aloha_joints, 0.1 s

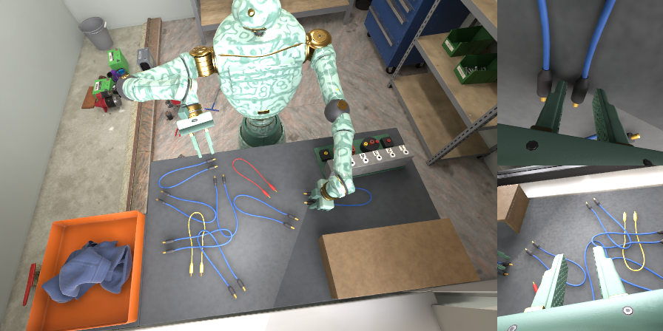R joints 116 64 -79 124 -135 87 27, 530 -240 332, 78 16 -60, 21 -98 0, 31. L joints 87 8 -78 24 -114 99 64, 650 133 21, -6 -33 -94, 99 -17 0, 31. Torso joints 311. Base. Camera 956 -96 1028, -46 -1 -89, 11 99 -7
[1.518, 0.131, -1.369, 0.419, -1.989, 1.721, 1.115, 0.28, 2.017, 1.112, -1.384, 2.172, -2.359, 1.522, 0.477, 0.28, 0.311, 0.000, 0.000, 0.000]

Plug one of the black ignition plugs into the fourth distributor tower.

[1.508, 0.127, -1.366, 0.412, -1.988, 1.706, 1.115, 0.28, 2.017, 1.112, -1.384, 2.172, -2.359, 1.522, 0.478, 0.28, 0.311, 0.000, 0.000, 0.000]
